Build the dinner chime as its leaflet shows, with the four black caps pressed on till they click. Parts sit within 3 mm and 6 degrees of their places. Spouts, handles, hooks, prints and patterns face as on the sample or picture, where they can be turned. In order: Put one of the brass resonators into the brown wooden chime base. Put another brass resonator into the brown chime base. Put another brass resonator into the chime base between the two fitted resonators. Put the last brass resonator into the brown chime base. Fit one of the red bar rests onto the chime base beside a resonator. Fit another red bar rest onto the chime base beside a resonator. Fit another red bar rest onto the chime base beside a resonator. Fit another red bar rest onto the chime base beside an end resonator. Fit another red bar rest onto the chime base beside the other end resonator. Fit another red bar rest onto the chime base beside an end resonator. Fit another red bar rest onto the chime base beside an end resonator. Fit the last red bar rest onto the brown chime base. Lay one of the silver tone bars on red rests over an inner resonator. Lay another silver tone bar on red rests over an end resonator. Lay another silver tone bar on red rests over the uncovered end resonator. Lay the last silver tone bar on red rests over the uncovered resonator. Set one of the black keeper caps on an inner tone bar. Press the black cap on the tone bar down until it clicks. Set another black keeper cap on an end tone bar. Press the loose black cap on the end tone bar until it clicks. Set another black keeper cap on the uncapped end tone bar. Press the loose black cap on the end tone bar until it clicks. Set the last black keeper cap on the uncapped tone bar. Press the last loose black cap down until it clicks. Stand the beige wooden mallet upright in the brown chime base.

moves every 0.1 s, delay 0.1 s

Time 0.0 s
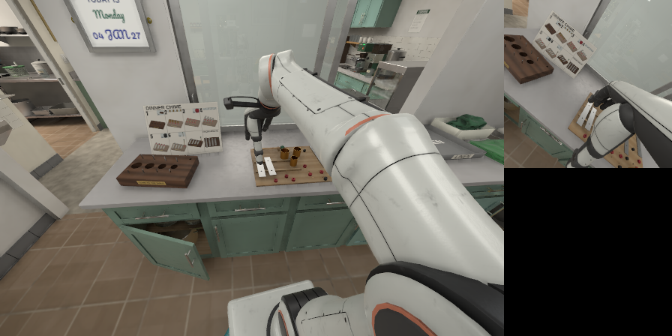C539 R504583385500600501478499598136t521485675i530648677m506649678r482650673l460647646e537535254

hold
R501500500i499500500m500498500
Ri497500500m500473498r500485502l500497502
Ri494500500m501437479r501441491l502469509
Ri493500499m502423446r502416458l509424494
Rm503444439r503429424l511413454
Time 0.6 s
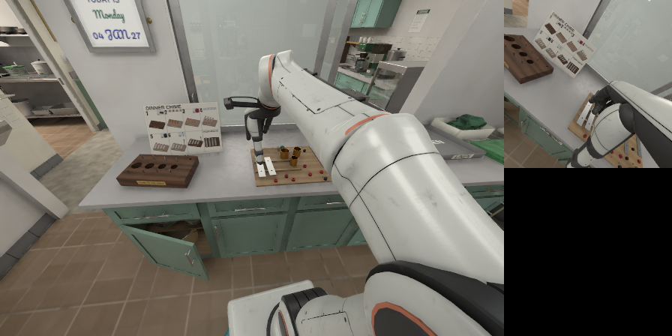C539 R504583385500600501478499598110t521484675i524647677m507585655r483589661l464610655e537535254

Rm502477456r501467433l506445432
Rm501495483r501494465l502484452
Rm500498491l499503479
Ri499501500m500500494r501501498l501501494
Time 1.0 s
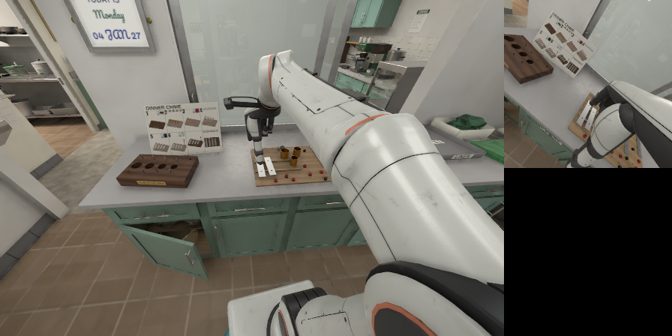C539 R504583385500600501478499598097t521484675i522643678m509562611r485557596l469554590e537535254

R503500502t500506501i499496500m500500495l501501495
R506502505t500511501i500490500
R513506513500502500500t500513501i500488500r500500499
R520509521500505500500t500513500i500489500
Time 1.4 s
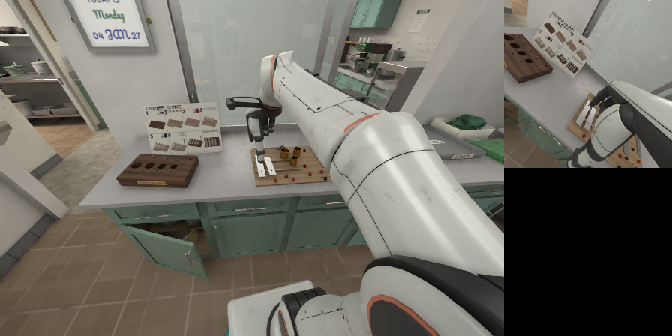C539 R507585388501600501479499598081t522495677i521633678m509562606r486557594l470555585e536535257

R527512528500509500500t500513500i500488500
R532514533501514500500t500513500i500488500
R534515536501517500500t500513500i500489500
R534514537501518499500t500512500i500490498
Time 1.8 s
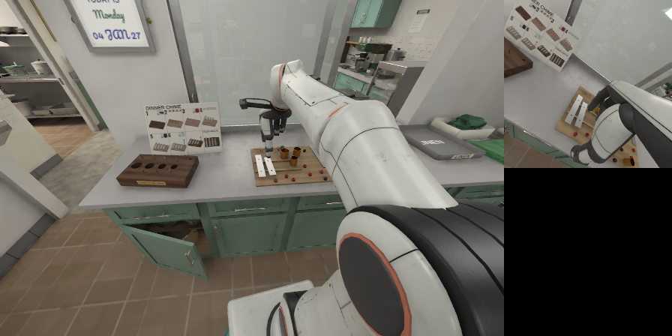C539 R519590402500600500498500600058t522511677i521619678m509562606r486557594l470555585e534534267

R535515537501519499500t500510499i500495500
R535514537502518499500t500503500i500496498
R535513537502518498500t500502500
R534513536502518498500t500501500i500496499
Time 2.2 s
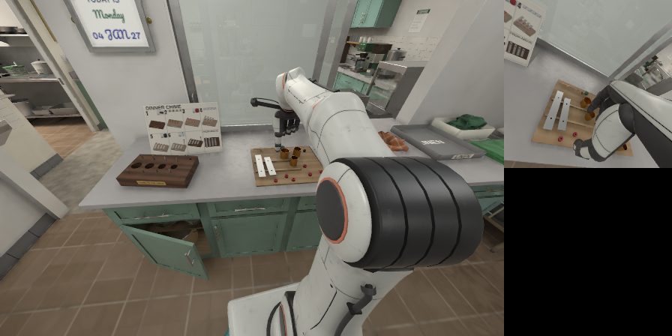C539 R534597419500600500525500597047t522519676i521612676m509562606r486557594l470555585e533535282

R535513537502519499500t500511499i501489498m500500496r500500497l500501497
R535513537501518499500t500501499i500501500m501500500r500500501l501500500
R534515536501518498500t496499499m500500501r500500501
R533520535502519498500t496496499
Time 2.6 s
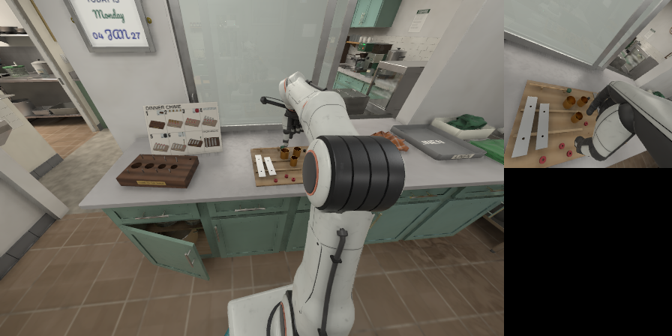C539 R550603435501600500551499586042t521523675i522610676m509562605r486557594l470555584e534540301

R530526532502518498500t498499499
R527533528502518498500
R521540522501518499500
R515544516501518499500t501499500
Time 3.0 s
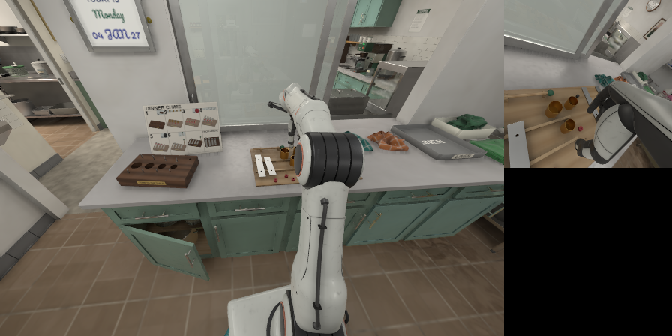C539 R561618448501600501573498569044t519522674i521612676m509562606r486557594l470555585e536549318

R509541509502513498500
R504537504501508498500
R501525501501503499500
R499515499
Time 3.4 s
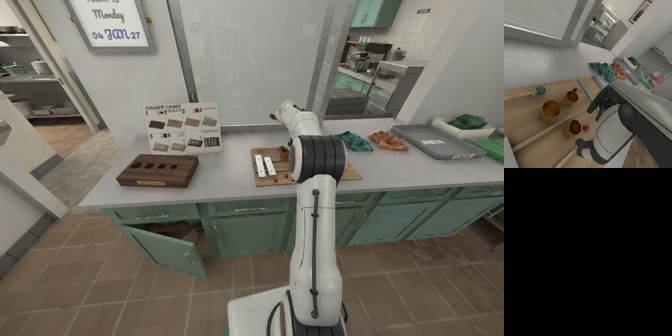C539 R564634451503600501581497558045t520521675i521612676m509562606r486557594l470555585e535554325

R499505499
hold
R500500499
hold
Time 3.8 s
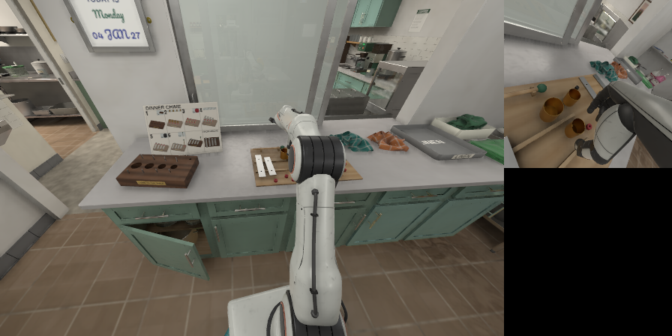C539 R564635451503600502581496558045t520521675i521612676m509562606r486557594l470555585e535554325

hold
R500498499
hold
R500497498
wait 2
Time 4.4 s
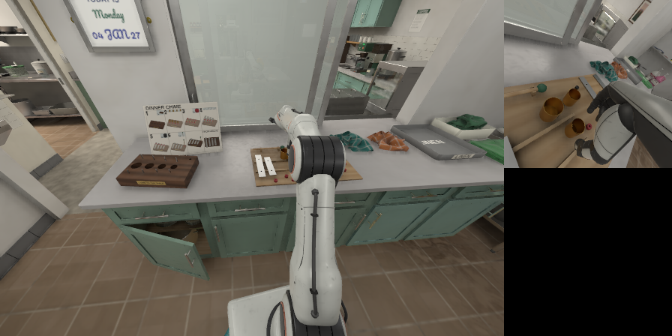C539 R564635451503600502581496558045t520521675i521612676m509562606r486557594l470555585e535554324

hold
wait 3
R500501500t502502497i500495491
R501504502t502504493
R501509502i500496491
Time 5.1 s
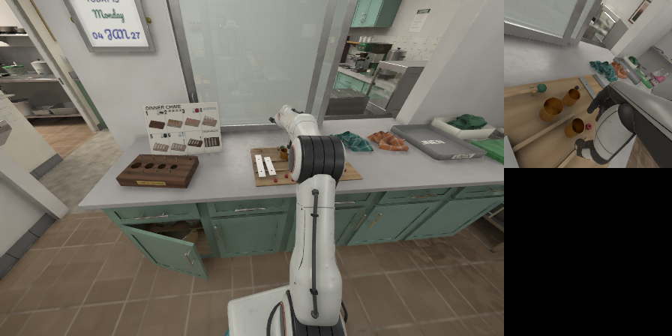C539 R564636451503600502581496558041t521522673i522608671m509562606r486557594l470555585e535555325

R501513501t500503494i501497492
R500516500t500504492i500499498
R500516499t500509496i501493499m500500498r500500498l500500498
R500516499t500501497i500499498m500499500r500499500l500501500
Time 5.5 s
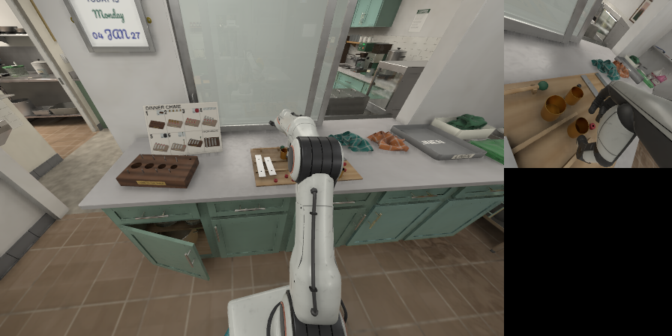C539 R564642452503600502581497558034t522528663i522605663m509562606r486557594l470555585e535556327

R500515499t500503500i500496498m500500499r500500499l500500499
R500511499t501510498i501491497m500500496r500501497l500501497
R500506499t500500499i500501500m500501500r500501500l500500501
R500502498t501505498i501496498m500500498r500500499l500500499
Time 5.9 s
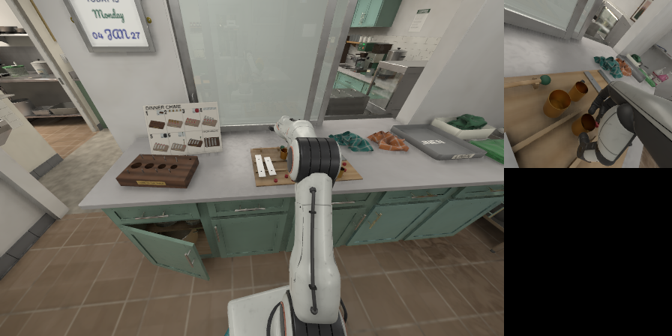C539 R564648452503600502581496558022t522536662i523596661m509562602r486557591l470556582e536557328

Rt501503498i501496497m500500495r500500496l501501496
Rt500495497i499505499m500500502r500500502l501500501
Rr500500503l500500502
Rt500492498i499509501r500500503l500499504
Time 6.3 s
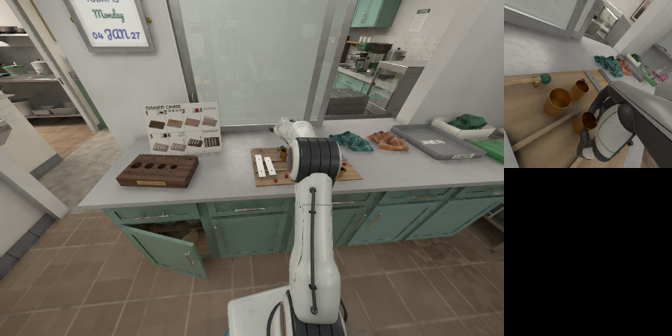C539 R564649452503600502581496558025t523534659i523599659m509562602r486557591l470556582e535557328

Rt501501496i501500497r500500501
Rt501506496i501495496
Ri501494497
Ri500495499
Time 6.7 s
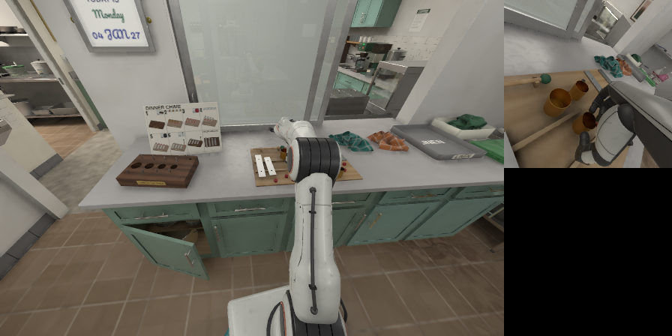C539 R564648452503600502581496558026t523534655i523600657m509562605r486557594l470556584e535557328

Ri500495500
Ri501495500
Rt501505500i501495500
Rt500501500i500499499
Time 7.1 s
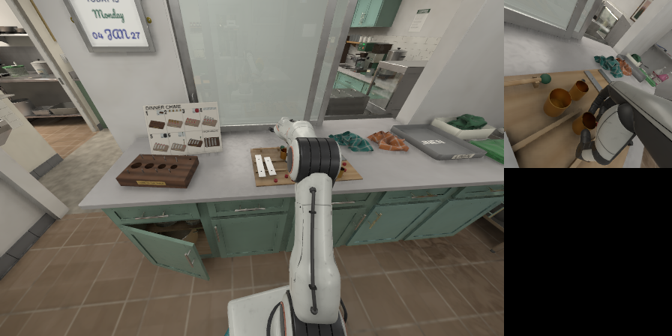C539 R564648452503600502581496558022t523535654i524595657m509562605r486557594l470556584e535557328

Rt501503500i500498499m500500499r500500499l501500499
Rt501504499i501496498m500499495r500500496l501500496
Rt501506498i501494498
Rm500500495r500500496l501501496
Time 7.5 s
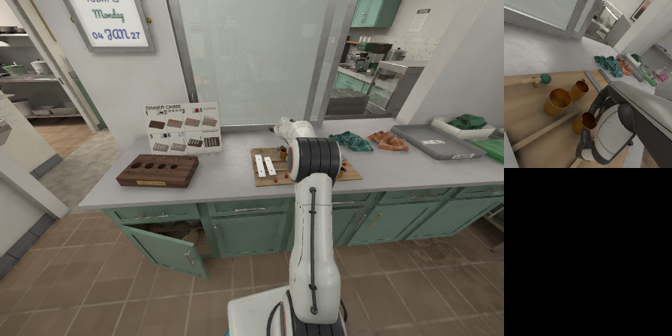C539 R564648452503600502581496558020t524537655i524595656m509562602r486557591l470556582e535557328

Rt500506498i500494498m500500495r500500496l501501496
Ri501494498r500500496
Rm500500496r500501496l500501497
R500498499m501500496r499501496l500501497
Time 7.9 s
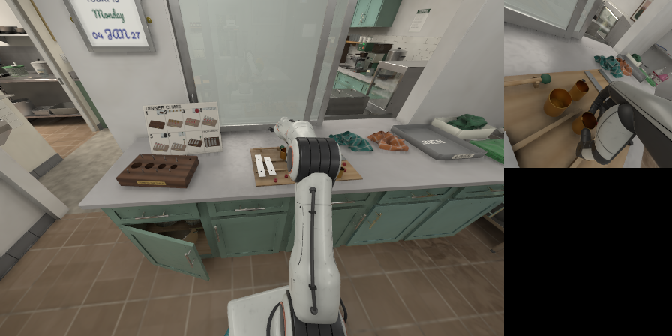C539 R564648452503600502581496558019t524537654i524595656m509561597r486557586l470557578e536557328

R500493499
R500486499m500500496r499501496l500501497
R500474500
R500465500m500501497l500501498
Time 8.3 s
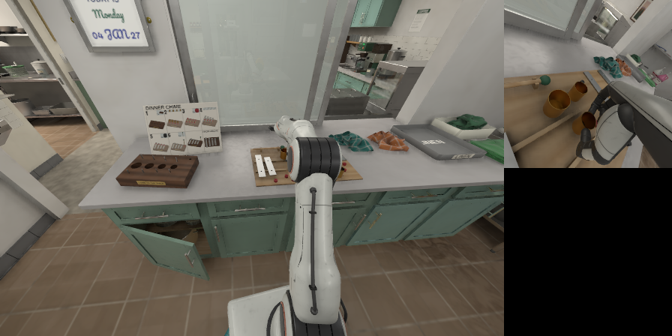C539 R564645452503600502581496558019t524537654i524595656m509562592r486558582l469558574e535556327

R500460499m500502498r500502498
R500462499
R500471499
R500482499r500502499
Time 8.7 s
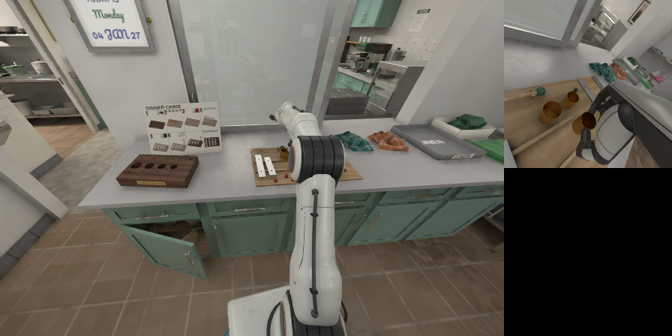C539 R564629452503600502581496558020t524537654i524595656m509564589r486560580l469559573e535554324

R500492499
R500497499
hold
hold
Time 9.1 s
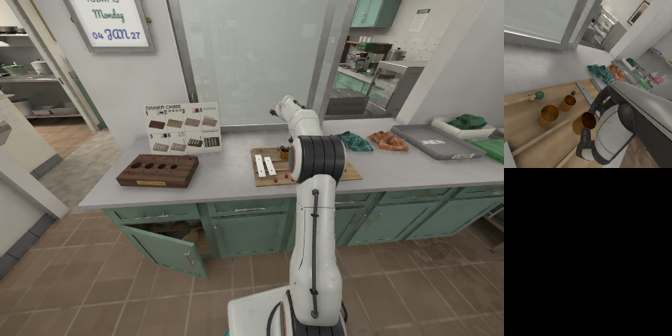C539 R564626452503600502581496558020t524537654i524595656m509564589r486561579l469559573e535554324

hold
R500499499
R500500499
hold
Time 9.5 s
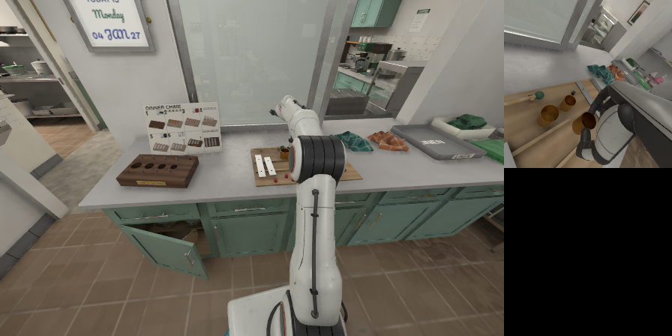C539 R564626452503600502581496558020t524537654i524595656m509564589r486561579l469559573e535554324

hold
hold
B503501499
B511505496
B522510492
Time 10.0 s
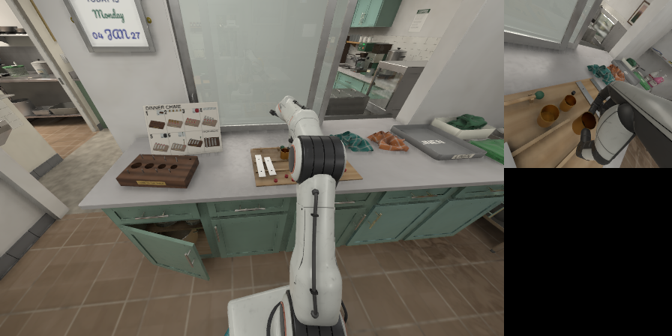C539 R564626452503600502581496558020t524537654i524595656m509564589r486561579l469559573e535554326

B534515488
B543518485
B551521482
B555523481
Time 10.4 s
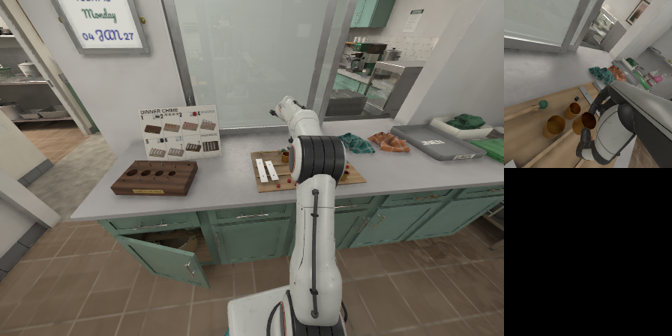C539 R564626452503600502581496558020t524537654i524595656m509564589r486561579l469559573e534554328

B557524480
B558524480
B553522481
B548520483
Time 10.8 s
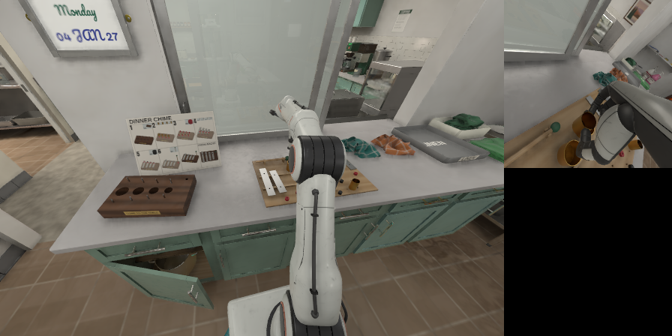C539 R564626452503600502581496558020t524537654i524595656m509564589r486561579l469559573e534554327

B540517486
B532514488
B521509492
B510504497
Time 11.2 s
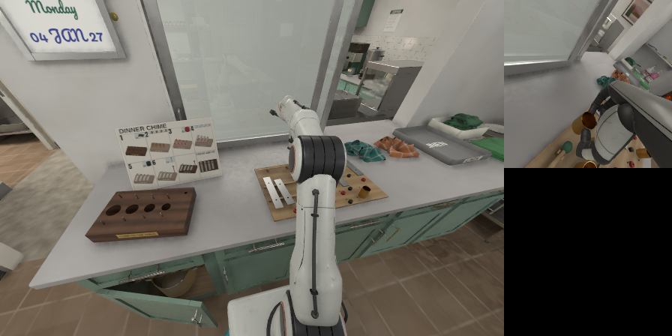C539 R565626452503600502581496558020t524537654i524595656m509564589r486561579l469559573e535554324

hold
hold
hold
hold
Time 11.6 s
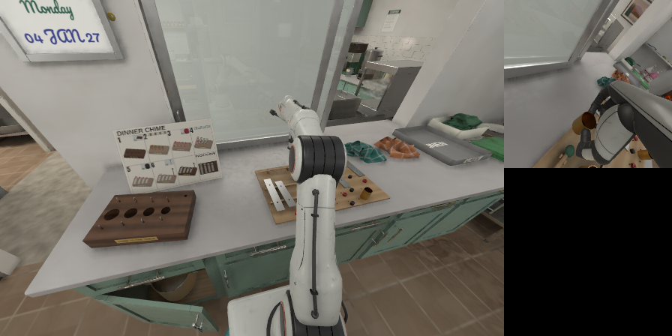C539 R564626452503600502581496558020t524537654i524595656m509564589r486561579l469559573e535554324

hold
hold
hold
R500496499
R500494499
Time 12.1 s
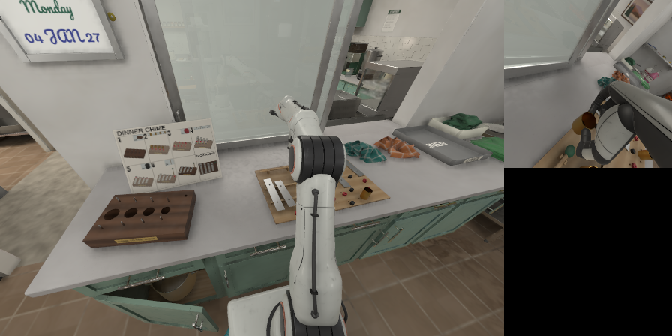C539 R564626452503600502581496558020t524537654i524595656m509564589r486561579l469559573e535554324

R499490498
R497488497
R486486491
R473486484
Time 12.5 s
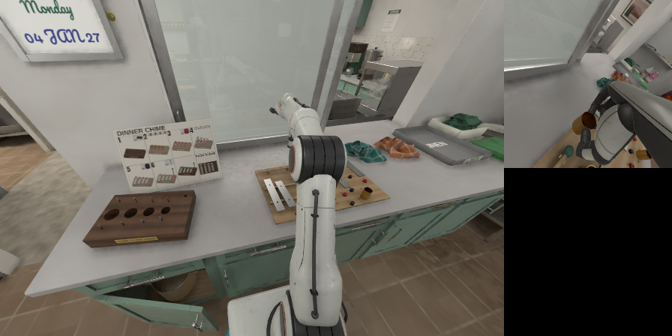C539 R563622451503600502581496558020t524538654i524595656m509564589r486561579l469559573e534553322

R463485479500499500500
R457486476499497500500
R456487475499497500500
R455487474499497500500
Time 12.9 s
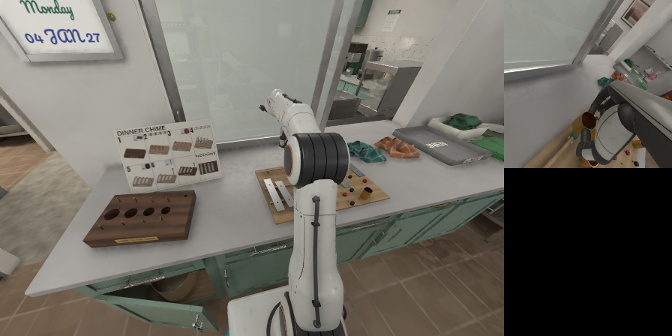C539 R547617442503600503580496560020t524537654i524595656m509564589r486561579l469559573e529546313

R455488474499497500500
R454489474499496501500
R455491474499496501500
R455493474499496501500
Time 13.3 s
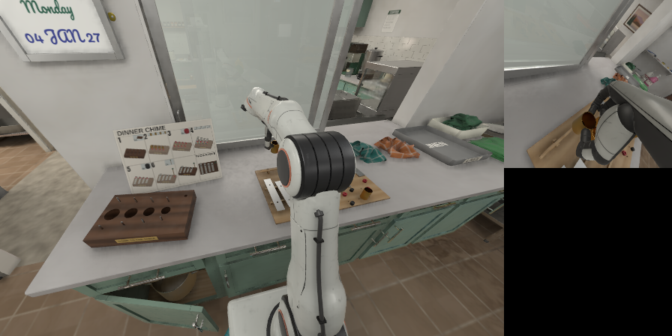C539 R527612431503600503576496564020t524537654i524595656m509564589r486561579l469559573e525542303

R455494474499497501500
R455495474499497500500
R454497474499496500500
R454498474499496501500
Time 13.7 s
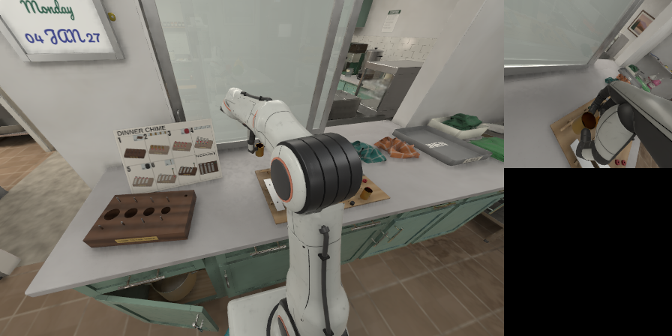C539 R507610420504600503573495568020t524537654i524595656m509564589r486561579l469559573e522539296

R455499474499497501500
R455499474499497501500
R454499473499496501500
R455499473499496501500
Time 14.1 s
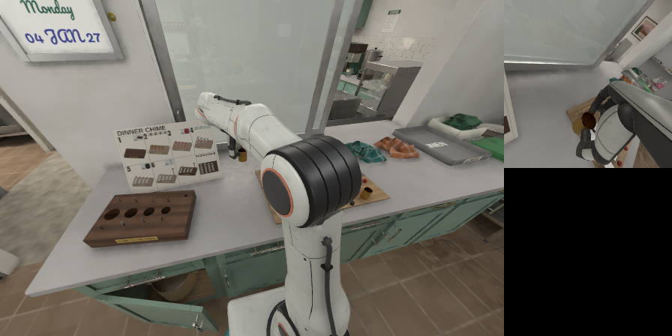C539 R487610409503600504570495572020t524537654i524595656m509564589r486561579l469559573e519539292

R454499474499496501500
R456499475499497501500
R455500474499497501500
R455500474499496501500
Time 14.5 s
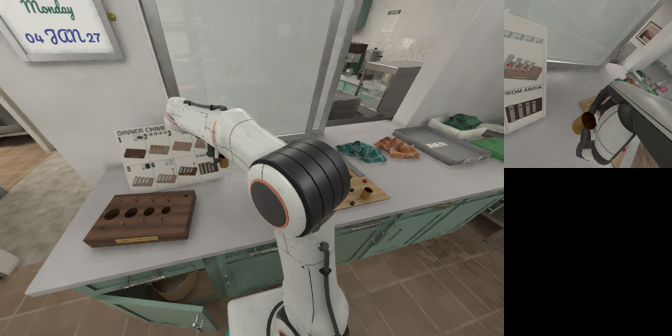C539 R466610398503600504566496575020t524537654i524595656m509564589r486561579l469559573e514539290

R455501474499496501500
R455503474499496500500
R456505475499496501500
R456508475499497501500
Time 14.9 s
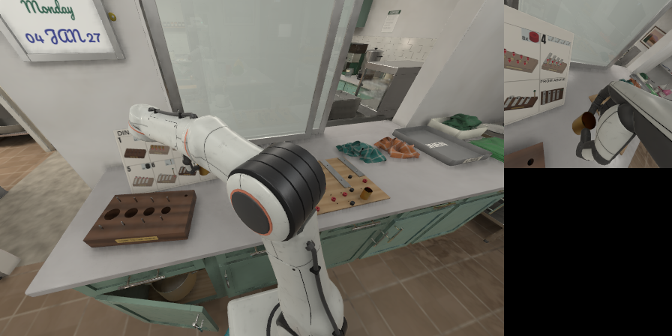C539 R446611386503600503561495579020t524537654i524595656m509564589r486561579l469559573e507541290

R456510475499497501500
R457512475500496501500
R458514475500496501500
R458516475499496501500
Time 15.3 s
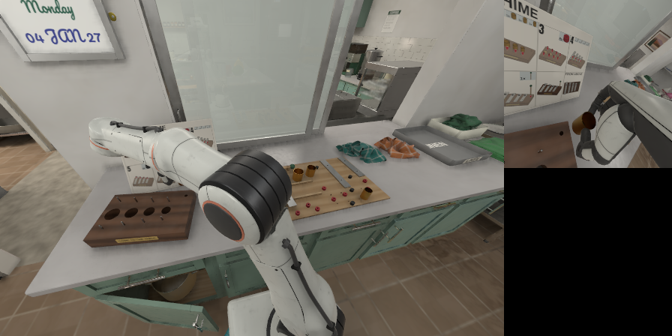C539 R426616375503600504557496582020t524537654i524595656m509564589r486561579l469559573e497545290

R459517477499497501500
R460518478500497501500
R461520478500497501500
R465521479
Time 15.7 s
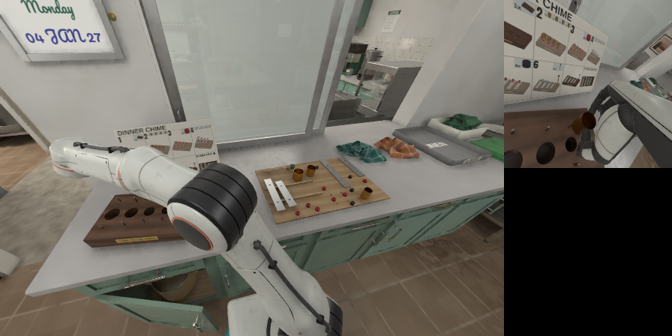C539 R407624365503600503553496584020t524537654i524595656m509564589r486561579l469559573e485552290

R473519484
R482516489
R491511494
R498506498
